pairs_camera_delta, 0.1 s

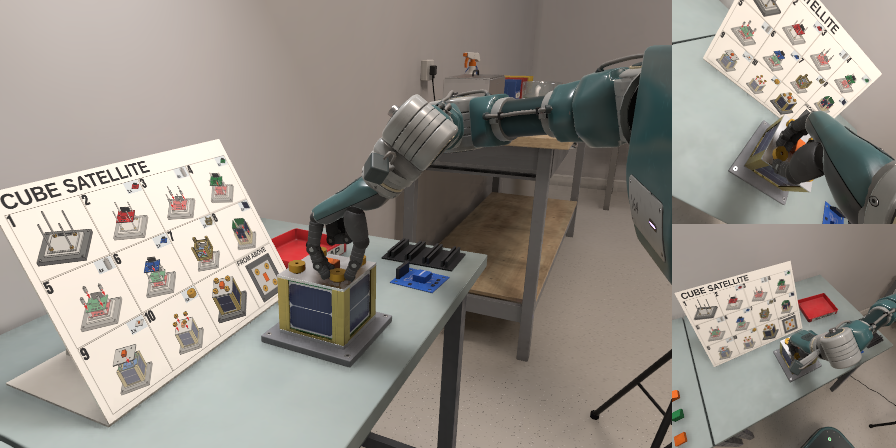R 4 64 759, 1 95 31, -91 -12 40, 18, tips 15 31 125, 23 64 125, 6 64 125, -10 40 63, -21 39 57. Base. Camera 420, -1 -95 -31

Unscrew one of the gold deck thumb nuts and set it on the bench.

position x=-1 y=-1 z=+0 rotation rx=-0.2 ry=-9.5 rz=-3.1 grip=-15 thumb thumb_x=+1 thumb_y=+10 thumb_z=-3 index index_x=-1 index_y=-4 index_z=-1 middle middle_x=+0 middle_y=-5 middle_z=-2 ring ring_x=+0 ring_y=+0 ring_z=-3 little little_x=+1 little_y=+0 little_z=-2 | base forward=+0 left=+0 turn_left=+0.0
